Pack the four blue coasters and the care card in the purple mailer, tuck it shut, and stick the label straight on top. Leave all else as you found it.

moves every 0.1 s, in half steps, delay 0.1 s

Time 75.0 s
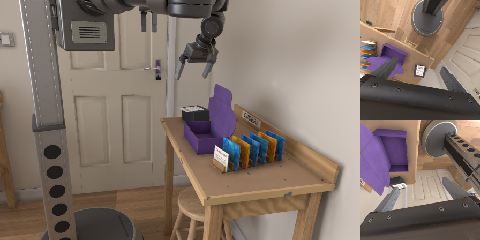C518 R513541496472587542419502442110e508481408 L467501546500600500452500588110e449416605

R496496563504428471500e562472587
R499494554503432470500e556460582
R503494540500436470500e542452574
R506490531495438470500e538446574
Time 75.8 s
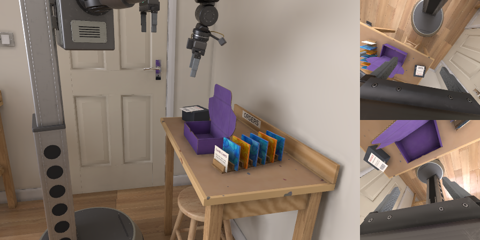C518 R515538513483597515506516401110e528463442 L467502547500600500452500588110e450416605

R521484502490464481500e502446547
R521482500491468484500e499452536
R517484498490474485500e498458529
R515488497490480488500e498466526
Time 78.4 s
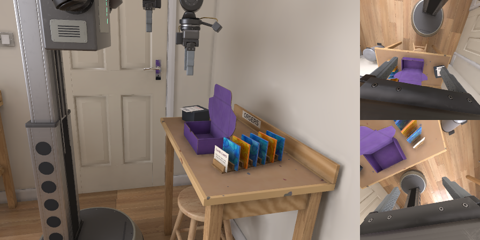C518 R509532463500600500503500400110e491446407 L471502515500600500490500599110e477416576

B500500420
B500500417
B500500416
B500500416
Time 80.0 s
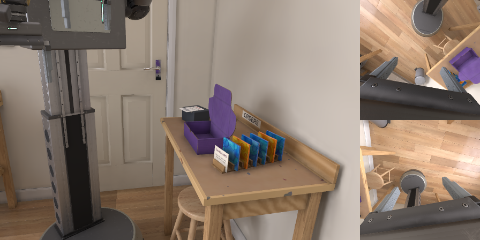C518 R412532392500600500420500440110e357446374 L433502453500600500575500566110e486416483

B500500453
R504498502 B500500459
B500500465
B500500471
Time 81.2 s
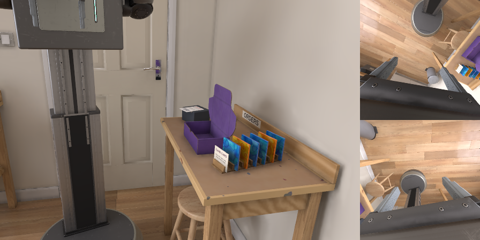C518 R384532389500600499409500459110e327446382 L418501444500600500588500547110e477416459

B553500499
B560500499
B563500499
B564500499
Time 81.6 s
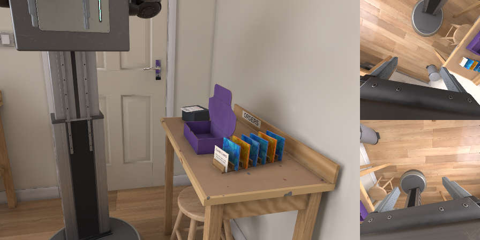C518 R395533368500600500409500459110e337446363 L429502422500600500588500547110e487416440

B561500499
B557500499
B549500499
B540500499
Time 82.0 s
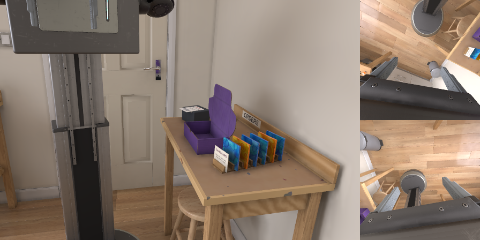C518 R407533344500600500409500459110e349446340 L441502399500600500588500547110e499416416

B528500499
B516500500
B505500501
B499500506
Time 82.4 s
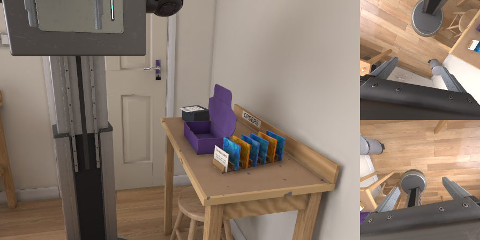C518 R413533332500600500409500460110e355446328 L448502386500600501588500547110e506416404

B499500513
B500500521
B500500528
R507502495 B500500534
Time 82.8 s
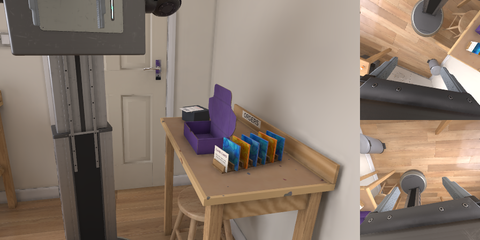C518 R416532333500600499410500457110e360446326 L449501389500600500587500550110e507416407

L504500500 B500500540
B500500547
B500500553
B500500558
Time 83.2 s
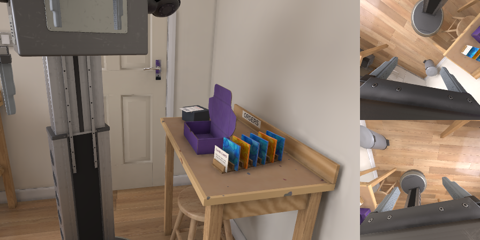C518 R433533333500600500416500446110e376446320 L458502392500600500580500560110e514416417

B500500563
B500500567
R502500501 L502500501 B500500571
B500500575
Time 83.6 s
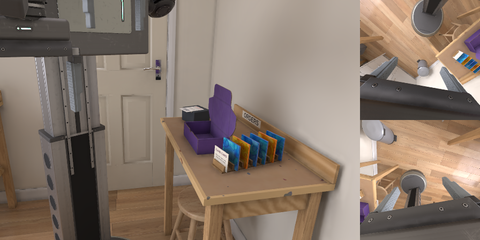C518 R457533337500600500427500431110e404446313 L471502400500600500568500574110e520416435

R501498503500498500500 B500500578
B500500581
B500500582
R501500503 B500500583
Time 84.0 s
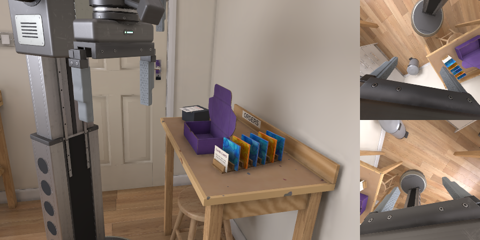C518 R486532349500600500446500416110e440446313 L484502413500600500549500587110e524416459

B500500585
B500500585
B500500584
B500500583
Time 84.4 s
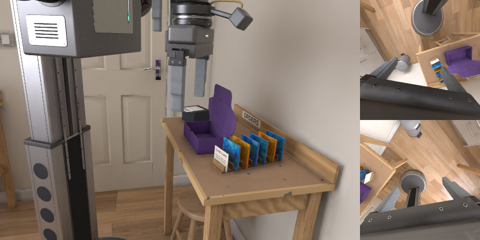C518 R512533368500600500469500405110e477446322 L495502430500600500525500597110e522416484

B500500582
B500500578
B500500576
B500500572
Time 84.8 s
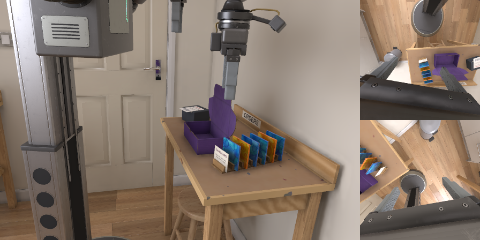C518 R533532393500600500493500400110e510446340 L501502449500600500501500600110e514416508

B500500568
B500500564
R499500497 B500500560
B500500553
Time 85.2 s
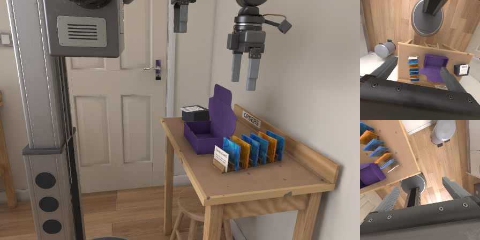C518 R545532418500600500514500401110e533446361 L502502465500600500480500598110e503416526

B500500548
B500500541
B500500535
R498498499 B500500528
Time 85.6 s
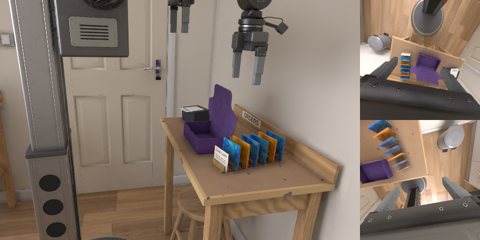C518 R550533436500600500528500404110e547446378 L501502477500600500466500594110e492416537

R499498497500502500500 L499500497 B500500521
R499500497 B500500514
R499500497 B500500507
R499500497
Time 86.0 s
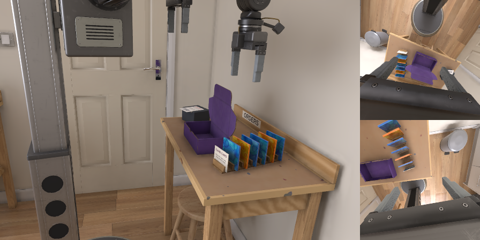C518 R552532444500600500534500406110e553446386 L500502482500600500459500591110e487416542

hold
hold
hold
hold
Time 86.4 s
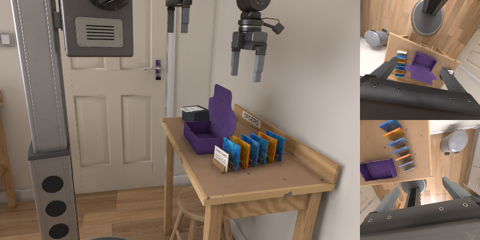C518 R552532445500600500534500406110e553446387 L500502482500600500459500591110e487416542

B504500500
B511500500
B516500500
B512500500
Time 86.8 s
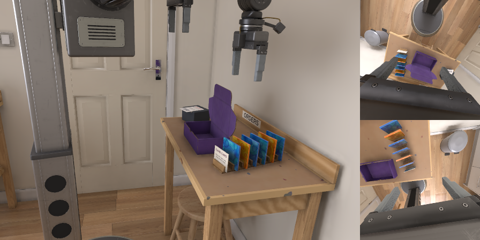C518 R554532445500600500534500406110e555446388 L501501483500600500459500591110e489416543

hold
hold
hold
hold
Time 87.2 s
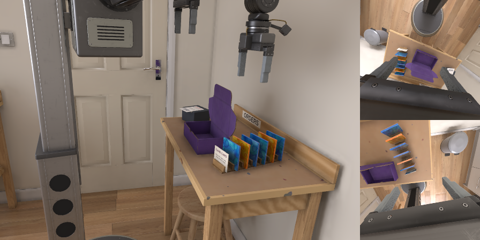C518 R557533447500600500534500406110e558446389 L505502485499600500459500591110e492416544

hold
hold
hold
hold
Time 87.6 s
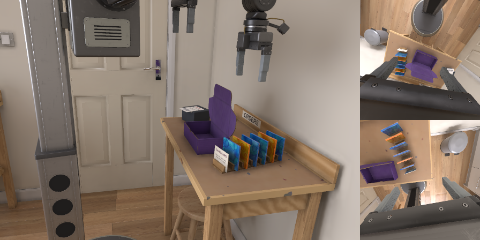C518 R557532447500600500534500406110e557446389 L504502485500600500459500591110e491416544

hold
R494504503 L497504510498498499500
R495514509e502496513 L504514527497494501495
R499524515500498500500e502492522 L516526551494490503500
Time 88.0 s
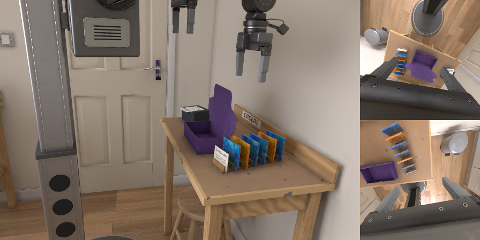C518 R556533447500600500534500406110e558446389 L504502486500600500458500591110e492416545

R499530520e504492527 L522536570490486506494
R496538525e510508532 L523544585488484505500
R492544528500498500500e513522539 L521546588488482505495
R490550527 L521546588488482505500
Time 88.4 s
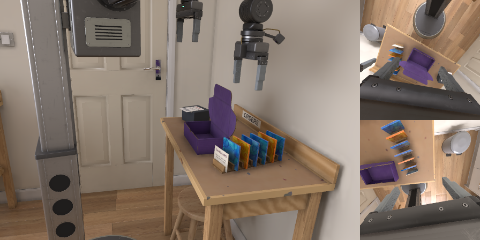C518 R555541451500600500535500406110e559446395 L509511501497600492449505586097e493424561

R492554528500498500500 L522548586488480505496
R492558528500496500500 L524548587487480507500
R494560528 L526548588487480507495
R495560527501496498500 L526550588487478507500
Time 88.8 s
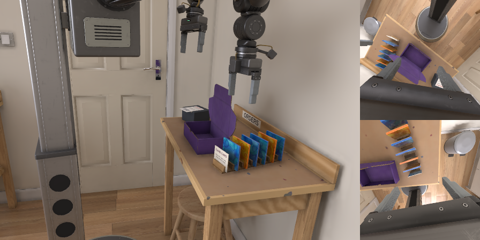C518 R554553457500600499538499407110e562454404 L514521520494598482436510576088e488437583

R493560526 L524550587486476506495
R491562520500496500500 L522550586486476506500
R492562519e505544534 L523552585486476506494
R495562518502496501500e502540530 L525552581485474508500
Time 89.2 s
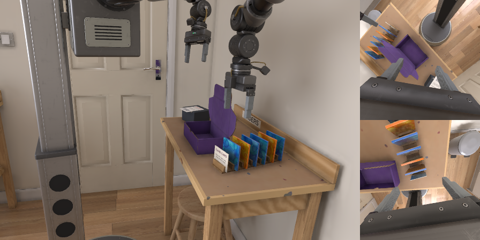C518 R552566463500600499540499408110e564464411 L519532539493595470424514563077e480449599

R496562516503496499500e501546523 L526554584482472508493
R498558512501496498500 L527556582482470508500
R499552511 L528556580479468509491
R497546505500498500500 L527560578478464511500
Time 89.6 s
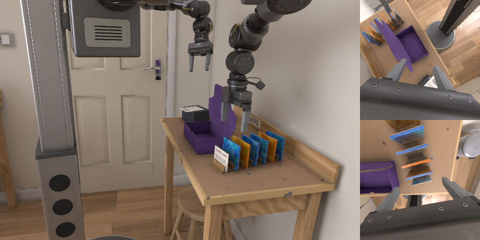C518 R552579466500600500542500409110e565473417 L524544556494590456411516543063e472461608

R498538504500498500500 L529562574476460512488
R499528502500498500500 L530562563471454512500
R500522500500498500500 L529566556467448514490
L523560537467448514500
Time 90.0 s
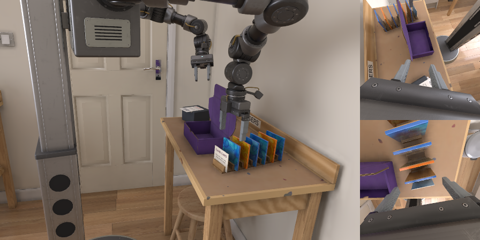C518 R551587467500600500544500410110e564480419 L531557572503578438401512510042e469475611

L519550519470452514496
L514534508476464510500
L508520502485476508500
R500500500 L505508498494488503500
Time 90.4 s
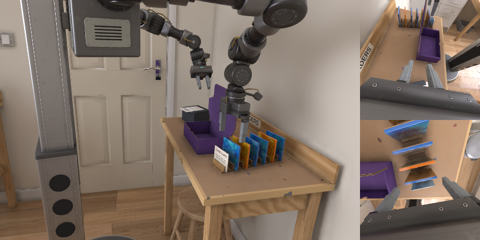C518 R551587467500600500544500410110e564481420 L534567576517566427402501478035e465490612

hold
hold
hold
R500508500
R503516499
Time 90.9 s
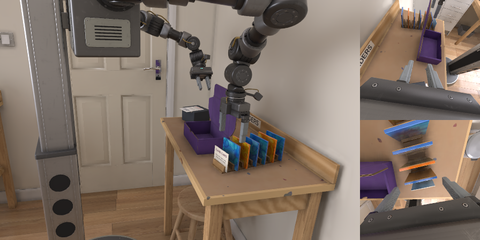C518 R551587467500600500544500410110e564481420 L535568576519565426403500475035e464492612

R504526500
R504534500
R503530499
R503520499503498499500
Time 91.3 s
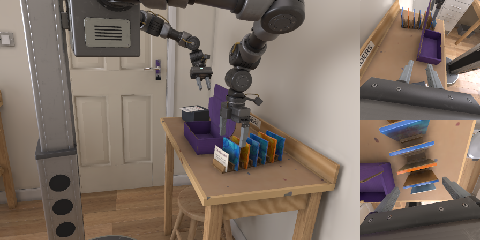C518 R552593467500600500544500410110e564485420 L535568576519565426403500475035e464492612

R502510501
hold
hold
R500500500500500500481
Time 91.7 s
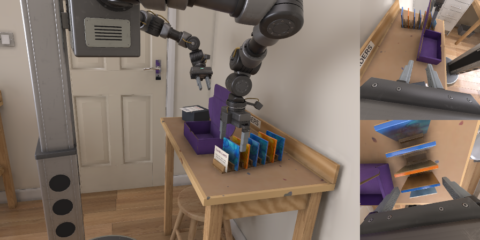C518 R553596467500600501545500411110e563487420 L535568576519565426403500475035e464492612

hold
hold
hold
hold
hold
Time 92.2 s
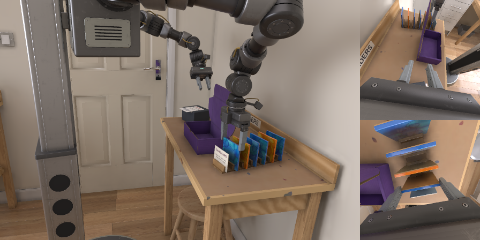C518 R553596467500600501545500411095e563488420 L535568576519565426403500475035e464492612

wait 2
R497486501
R496468503
R496442507e504454505
R494422511e504436509
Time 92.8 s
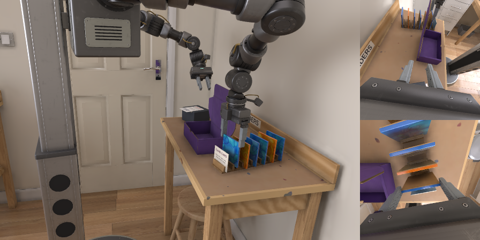C518 R552591467500600501545501411095e564485420 L535568576519565426403500475035e464492612

R491406518499502497500e503430511
R485406528501504494500e500436516 Le500502500
R475434548506506485500e493458546
R465464565510510473500e487476579
